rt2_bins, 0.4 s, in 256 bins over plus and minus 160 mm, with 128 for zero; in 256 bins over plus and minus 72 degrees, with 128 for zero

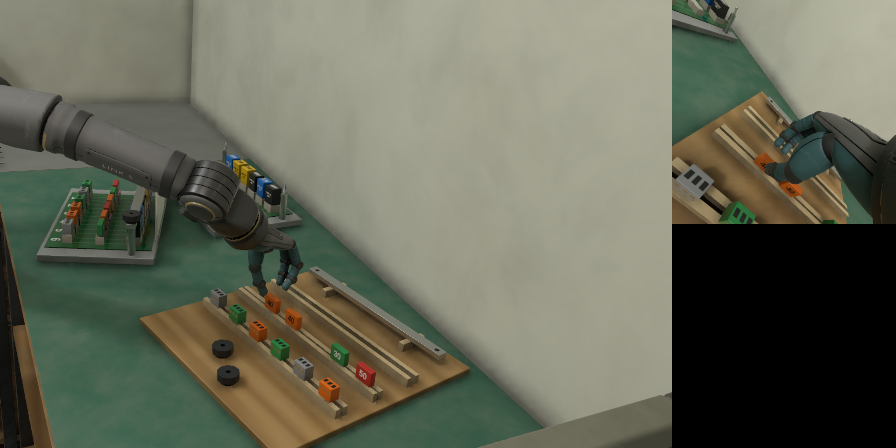R 603 -309 66, 10 2 -99, 97 23 10, 23, tips 13 22 105, 20 57 106, 5 57 105. Base. Camera 200 -1192 590, 45 80 -39, 89 -45 11

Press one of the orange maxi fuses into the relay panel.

0 129 127 114 128 128 128 183 128 128 128 128 128 128 128 128 128 128 128 128
